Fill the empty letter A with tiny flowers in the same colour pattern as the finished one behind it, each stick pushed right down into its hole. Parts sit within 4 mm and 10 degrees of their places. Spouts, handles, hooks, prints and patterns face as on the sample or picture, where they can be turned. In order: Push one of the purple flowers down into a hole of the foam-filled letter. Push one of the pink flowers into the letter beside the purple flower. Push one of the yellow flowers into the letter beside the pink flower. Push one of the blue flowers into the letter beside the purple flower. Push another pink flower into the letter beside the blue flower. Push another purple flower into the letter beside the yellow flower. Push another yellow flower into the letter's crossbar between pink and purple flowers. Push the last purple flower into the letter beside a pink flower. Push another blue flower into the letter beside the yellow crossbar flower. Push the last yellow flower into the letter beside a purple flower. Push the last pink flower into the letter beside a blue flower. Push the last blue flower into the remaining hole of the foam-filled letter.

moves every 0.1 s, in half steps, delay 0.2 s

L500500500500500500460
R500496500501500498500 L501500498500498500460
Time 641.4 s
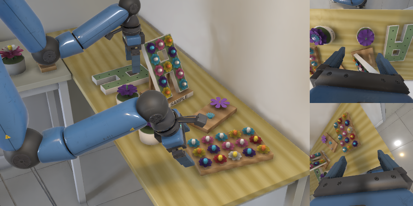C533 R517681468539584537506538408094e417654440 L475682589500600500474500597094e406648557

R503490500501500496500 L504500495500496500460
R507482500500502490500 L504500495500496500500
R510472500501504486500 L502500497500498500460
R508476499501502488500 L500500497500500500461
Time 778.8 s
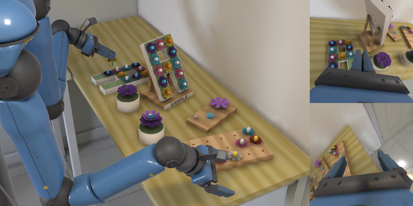C533 R544699458570565530504538408094e431695441 L451690625580557517521499402008e404696546

L446546565503480499500
L455546554501484498500
L467542541500488500500
L479536527502490501500
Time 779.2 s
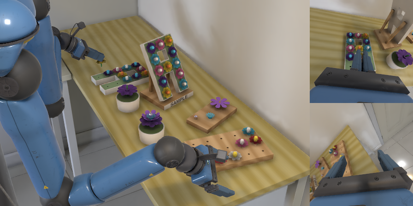C533 R544699458570565530504538408094e431695441 L438700639578556528535499406008e403696549

L489528514
L494518506
L497508501
L500502500
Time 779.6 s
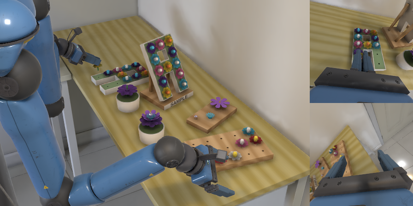C533 R544699458570565530504538408094e431695441 L435706643576556532539500408008e403696549

hold
hold
L500516500
L502530501
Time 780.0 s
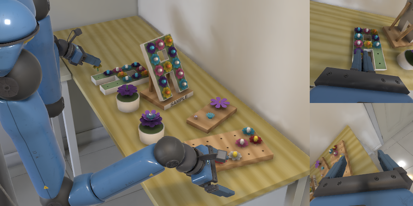C533 R544699458570565530504538408094e431695441 L435706643576556532539500408008e403696549

L502530501
L500524500
L498518499
L498516499
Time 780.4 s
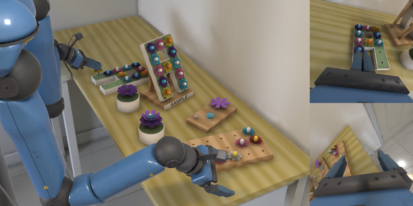C533 R544699458570565530504538408094e431695441 L436713643576556532538500408008e404696547

L500520500
L500526500
L500526500
L502522501
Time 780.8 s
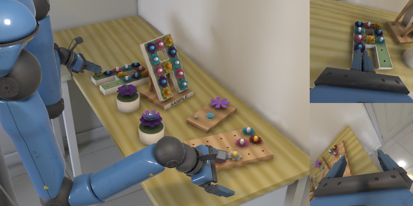C533 R544699458570565530504538408094e431695441 L435717643576556532539500408008e404696547

L500518500
L502518501
L502510501496500502500
L503502502
